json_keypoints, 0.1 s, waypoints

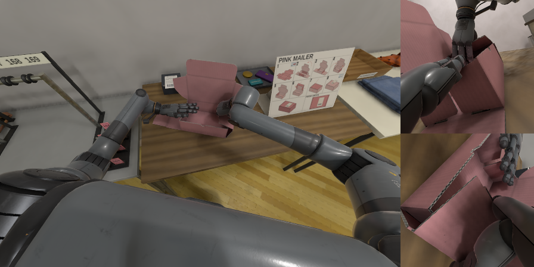R 568 -40 843, 42 -34 -84, 19 94 -28, 31, tips 18 12 123, 24 54 120, 6 65 122, -15 73 120. L 531 190 791, -1 -58 -81, -32 77 -55, 27, tips 53 -105 74, 33 -143 97, 6 -153 101, -22 -148 92. Base. Head 12 58. Camera 110 12 1371, 52 11 -84, 20 -98 0
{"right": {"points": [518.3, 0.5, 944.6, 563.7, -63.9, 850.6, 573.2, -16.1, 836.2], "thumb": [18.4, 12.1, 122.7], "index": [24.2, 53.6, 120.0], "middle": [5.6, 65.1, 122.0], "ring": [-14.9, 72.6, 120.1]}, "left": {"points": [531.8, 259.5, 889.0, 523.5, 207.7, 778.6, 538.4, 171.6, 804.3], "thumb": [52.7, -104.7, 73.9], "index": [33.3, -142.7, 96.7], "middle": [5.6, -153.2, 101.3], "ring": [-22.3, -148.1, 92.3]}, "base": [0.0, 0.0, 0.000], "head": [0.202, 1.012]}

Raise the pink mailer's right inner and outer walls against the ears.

{"right": {"points": [509.7, -8.9, 920.2, 568.2, -56.9, 825.2, 573.7, -20.6, 817.6], "thumb": [20.6, 54.2, 112.1], "index": [24.6, 53.0, 119.8], "middle": [5.6, 64.9, 121.9], "ring": [-15.1, 69.9, 119.8]}, "left": {"points": [535.8, 260.3, 877.3, 524.4, 209.1, 766.9, 540.1, 173.1, 791.8], "thumb": [53.2, -104.4, 74.4], "index": [33.4, -143.1, 95.8], "middle": [5.6, -152.4, 101.9], "ring": [-20.3, -148.5, 89.1]}, "base": [0.0, 0.0, -0.001]}
